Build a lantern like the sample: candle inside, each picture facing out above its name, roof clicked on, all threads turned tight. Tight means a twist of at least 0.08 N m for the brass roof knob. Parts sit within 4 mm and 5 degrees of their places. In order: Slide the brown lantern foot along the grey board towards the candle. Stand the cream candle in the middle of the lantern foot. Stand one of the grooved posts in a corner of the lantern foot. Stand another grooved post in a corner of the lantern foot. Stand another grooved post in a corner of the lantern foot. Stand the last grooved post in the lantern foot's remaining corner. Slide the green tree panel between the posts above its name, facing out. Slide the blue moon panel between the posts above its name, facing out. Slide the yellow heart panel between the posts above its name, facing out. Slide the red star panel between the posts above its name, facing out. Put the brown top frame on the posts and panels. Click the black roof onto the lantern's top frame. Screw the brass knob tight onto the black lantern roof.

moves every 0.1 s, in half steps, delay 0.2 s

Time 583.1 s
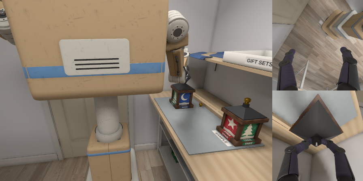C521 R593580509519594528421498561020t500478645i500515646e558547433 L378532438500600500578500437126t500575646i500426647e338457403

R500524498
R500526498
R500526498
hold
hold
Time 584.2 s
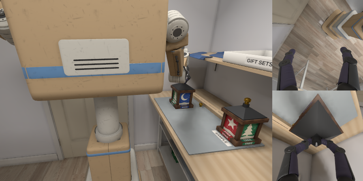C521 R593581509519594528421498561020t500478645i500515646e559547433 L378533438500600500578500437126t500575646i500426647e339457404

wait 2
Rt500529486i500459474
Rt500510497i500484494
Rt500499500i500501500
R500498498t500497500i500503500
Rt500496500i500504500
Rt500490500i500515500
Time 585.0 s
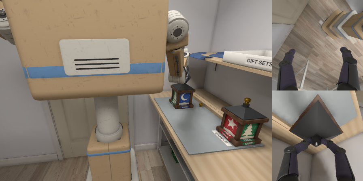C521 R593581509519594528421498561023t500476646i500516646e558547433 L378532438500600500578500437126t500575646i500426647e338457403

Ri500516500
Rt500497500i500510500
Rt500502500i500502500
hold
hold
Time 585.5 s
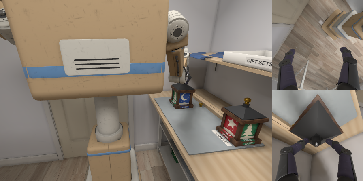C521 R593581509519594528421498561048t500467646i500531646e558547433 L378532438500600500578500437126t500575646i500426647e338457403

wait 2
R500486498
R500474496
R499460492502500500500
R498456484506498497500
R498468464511498495500
R497490438513500494500
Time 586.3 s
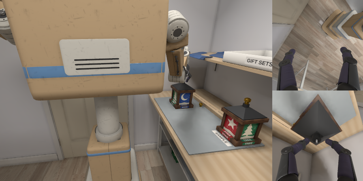C521 R593577509519594528420498561044t500469646i500530647e558547434 L378532438500600500578500437126t500575646i500426647e338457403

R499522414510504497500
R503550397504508500500
R506566391498514504500
R508572390491520507500
R510576390485522510500
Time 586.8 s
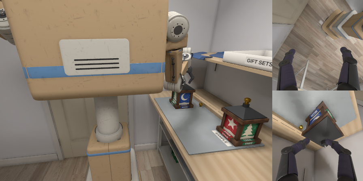C521 R593576495522591536421495561044t500469646i500530647e550556420 L378532438500600500578500437126t500575646i500426647e338457403

R510574392483524512500
R506572391479524514500
R504570389478524517500
R504566387474524519500
R500558389472524519500
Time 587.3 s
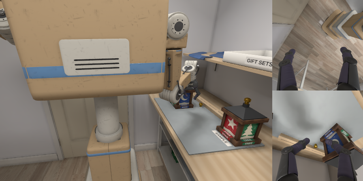C521 R595595467520595523434496575044t500469646i500530647e542562403 L378533438500600500578500437126t500575646i500426647e338457403

R499550396470524519500
R495544402472522521500
R496528428478516517500
R497516452485512512500
R499506476
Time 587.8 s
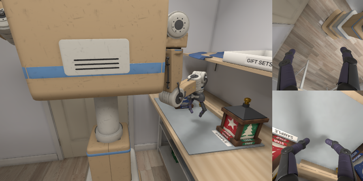C521 R594612436504600495452506588044t500469646i500530647e542562395 L378533438500600500578500437126t500575646i500426647e338457403

R499500492496502502500
R500498498
hold
hold
hold
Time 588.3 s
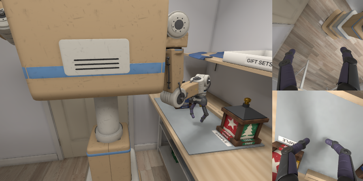C521 R594615430498599487457510590044t500469646i500530647e543562394 L378533438500600500578500437126t500575646i500426647e338457403

B502498500
B509492500
B520483500
B530475500
B537468501
B542464501
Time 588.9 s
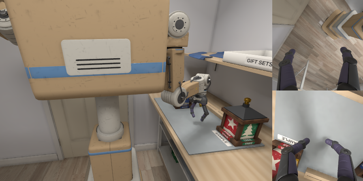C521 R596614433498599488457510590044t500469646i500530647e546562398 L379533441501600500578500437126t500575646i500426647e341457408

B544463501
B543464500
B537468500
B530474500
B521482500
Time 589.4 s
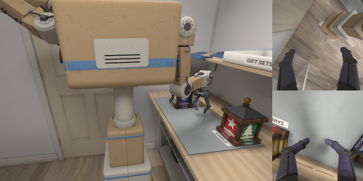C521 R610615455498599487456511589044t500469646i500530647e561562421 L394533463500600499578500438126t500575646i500426647e356457430

B510492500
hold
hold
hold
hold
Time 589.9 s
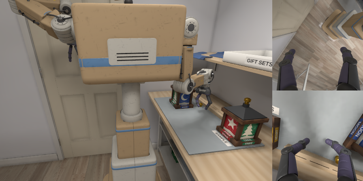C521 R618615467498599487456510589044t500469646i500530647e567562431 L402532475500600500578500438126t500575646i500426647e362457439

R512504519504502498500
R522506536510504497500
R535506565516506496500
R546506590517506494500
R550500605516498496500
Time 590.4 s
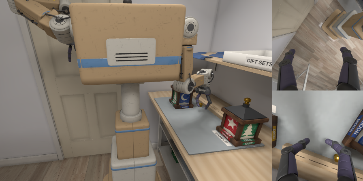C521 R620616470499600490458508590044t500469646i500530647e568562433 L402533475500600499578500438126t500575646i500426647e362457440

R546494604510492499500
R534494587504490502500
R520502558500490502500
R509508529
R503510508
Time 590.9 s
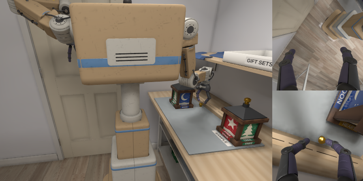C521 R631617495500600500456500590044t500469646i500530647e581557449 L402533475500600500578500438126t500575646i500426647e362457440

R500506498
hold
R498498498
hold
hold
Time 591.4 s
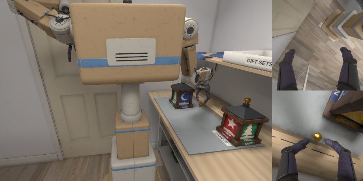C521 R632619499500600500454500589044t500469646i500530647e584556452 L402532475500600500578500438126t500575646i500426647e362457440

R500498498 L500498496
R499496494504496502500
R499494490508490501500
R498492480514478502500
R499488470524466501500
R500486460530456497500
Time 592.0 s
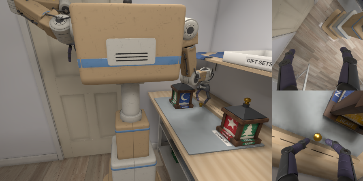C521 R632618498499600502451498587044t500469646i500530647e582556451 L402532475500600500578500438126t500575646i500426647e362457440

R499484454531452489500
R493480453530448481500
R485474457527444471500
R472466467520440466500
R461452476514436460500
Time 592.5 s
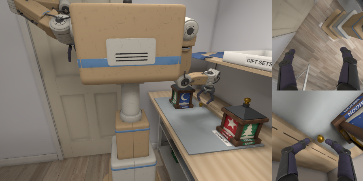C521 R631615489500596527421483559044t500469646i500530647e569558453 L402532475500600500578500438126t500575646i500426647e362457440

R454444487508434463500
R455440493500432468500
R461444496497438476500
R477458496496454484500
R490472497499472492500
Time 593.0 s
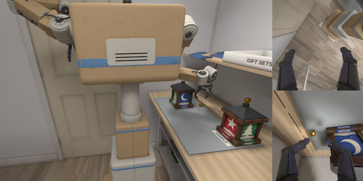C521 R622603485510591541400508505044t500469646i500530647e556548473 L402533475500600500578500438126t500575646i500426647e362457440

hold
hold
hold
hold
B499500500
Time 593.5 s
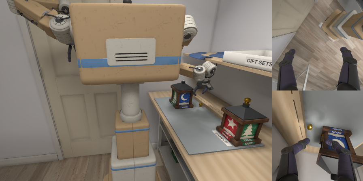C521 R618597485507590542403516483044t500469646i500530647e557542481 L402533475500600500578500438126t500575646i500426647e362457440

B491502500
B477505500
R501496492500500500500 B464507500
B461507501
B469506501
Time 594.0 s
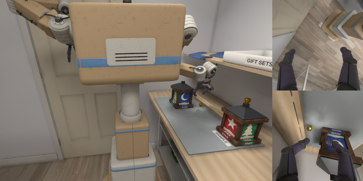C521 R618598482507591542403516482044t500469646i500530647e556542477 L402533472500600499578499438126t500575646i500426647e362457435

B484503500
R499502512
hold
hold
hold
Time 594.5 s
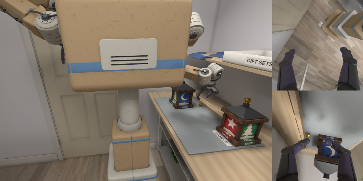C521 R617597467507590542403516483044t500469646i500530647e555543464 L400532457500600500578500438126t500575646i500426647e361457423

hold
hold
hold
hold
R502502498 L502502498
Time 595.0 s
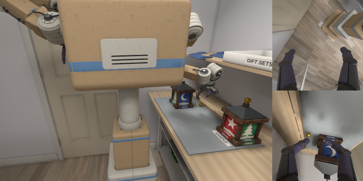C521 R617597468507590542403516483044t500469646i500530647e556542464 L401532458500600500578500438126t500575646i500426647e361457423

R502514496e484528486 L502514496e500518500
R502532496e477552476 L502532496e500536502
R500546498e479560478 L500546496e500546504
R500550500e488552485 L500550498e500546504
R500546498e495546494 L500544498e500544502
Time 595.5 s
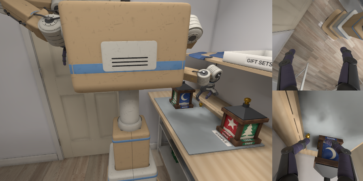C521 R617600468507591542403515482044t500469646i500530647e553548462 L401535458500600500578500438126t500575646i500426647e361461423

R500544498e498544500 L502542498e500544502
R502536498e500540504 L502534498e500542500
R502526498e501536508 L502526498e502536500
Re501520508
hold
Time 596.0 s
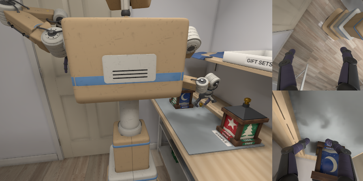C521 R617613468507591542403516482044t500469646i500530647e552560460 L400549458500600500578500438126t500575646i500426647e361472424

hold
hold
hold
R509502511500502502500
R519506528
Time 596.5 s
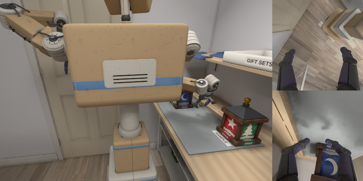C521 R617614468507591542403516482044t500469646i500530647e553562462 L401550458500600500578500438126t500575646i500426647e361474423

R536508554498494500500
R549510577494480497500
R552510589487456489500
R546506586480432484500
R536500571476414481500
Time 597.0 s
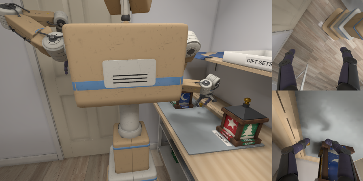C521 R624616479505592540404515477044t500469646i500530647e559568454 L400550458500600500578499438126t500575646i500426647e361474423

R524492556472408481500
R513486541468408483500
R505484532466410486500e587450525
R502492518473430491500e569454521
R501500508479450494500e552462512
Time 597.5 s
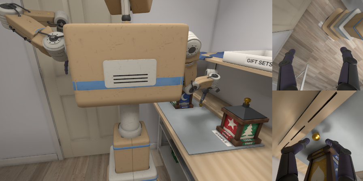C521 R631617496498599517446513417044t500469646i500530647e584567449 L401550458500600500578500438126t500575646i500426647e361474423

R498508502490472497500e532478500
R498512498e522488496
R498508498500498500500e511496495
hold
hold
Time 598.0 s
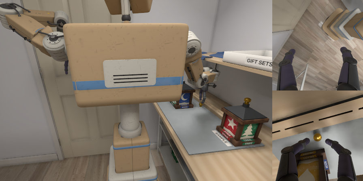C521 R632618499500600500483500401044t500469646i500530647e596559452 L401550458500600500578500438126t500575646i500426647e361474423

hold
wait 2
R498496496
hold
R498496496
hold
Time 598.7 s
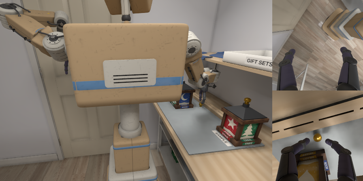C521 R632619499500600500483500401044t500469646i500530647e596559451 L401550458500600500578500438126t500575646i500426647e361474423

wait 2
R498504498
R498512498
R500522498
R500526496e521494488
R500520496
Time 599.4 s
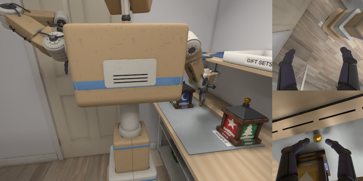C521 R631621499500600500483500401044t500469646i500530647e596559451 L401550458500600500578500438126t500575646i500426647e361474423

R500512496
hold
hold
R498496498
hold
Rt500504500i500495500
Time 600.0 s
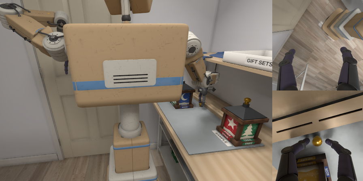C521 R632625498500600500483500401044t500469646i500530647e599559448 L401550458500600500578500438126t500575646i500426647e361474423

hold
Rt500504500i500495500
Rt500504500i500495500
Rt500504500i500495500
Rt500504500i500495500
Rt500504500i500495500
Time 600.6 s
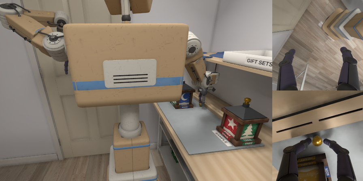C521 R631625498500600500483500401032t500475646i500523647e599559448 L401550458500600500578500438126t500575646i500426647e361474423

Rt500504500i500495500
Rt500502500i500496499
Rt500505498i500490496
Rt500510496i500484493
Ri500485494
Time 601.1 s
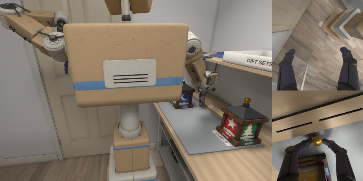C521 R631625498500600500483500401026t500478646i500520647e599559448 L401550458500600500578500438126t500575646i500426647e361474423

Rt500511497i500485495
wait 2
R498486498
R498474500502502502500
R502462504507514505500
R505456506511530509500
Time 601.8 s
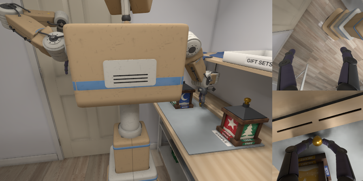C521 R631625498500600500483500401023t500479646i500519646e599559449 L401550458500600500578500438126t500575646i500426647e361474423

R507460511518554516500
R510468515525574523500
R512472517529586527500
R512474517530592531500
R512474517526592535500
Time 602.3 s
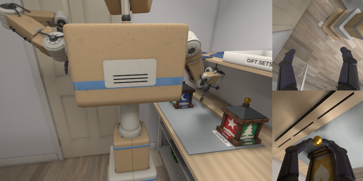C521 R633616502490598517443509418023t500479646i500519646e597558452 L401550458500600500578500438126t500575646i500426647e361474423

R510474517524590538500e462508518
R510474517525592542500e456506523
R508472515525588544500e457502527
R508470515523584546500e459494531
R508470515523584548500
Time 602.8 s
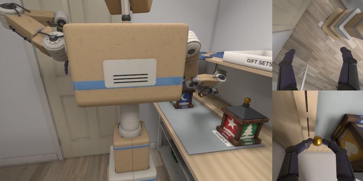C521 R636610507486587547402495480023t500479646i500519646e588560456 L401550458500600500578500438126t500575646i500426647e361474423

R506470515526584551500
R506470515528584553500
R504470514528582557500
R502470514528578557500
R498470514529578559500
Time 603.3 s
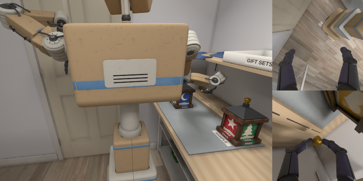C521 R639602513499567574431446548023t500479646i500519646e577556466 L401550458500600500578500438126t500575646i500426647e361474423

R496470515531578559500
R494472515531578559500
R490472515529578559500
R485472514529576559500
R483472512527576559500
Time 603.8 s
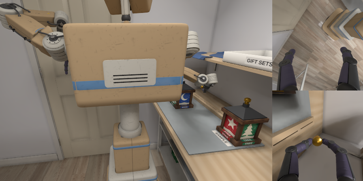C521 R638595517524551583509414550023t500479646i500519646e565545477 L401550458500600500578500438126t500575646i500426647e361474423

R477470511525578562500e422428523
R471468509521578562500e426416518
R463466508515574561500e437400515
R452464505507572562500e455382511
R442460500497564561500
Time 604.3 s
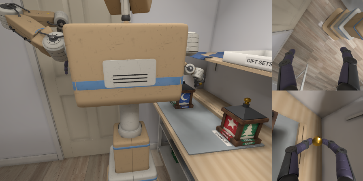C521 R633588520549554568573432502023t500479646i500519646e547527484 L400550458500600500578500438126t500575646i500426647e361474423

R433458495486552556500
R426450490476540555500
R424446486471532551500
R425442480467526550500
R429440476467522550500e542406481
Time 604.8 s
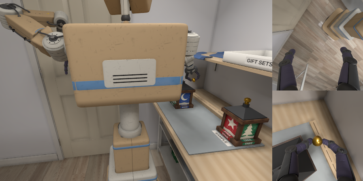C521 R616579518542583537589472464023t500479646i500519646e539497484 L400550458500600500578500438126t500575646i500426647e361474423

R432444471467520550500
R438454471467518546500
R455476475474512535500
R472498481481506524500
R489510489489504513500
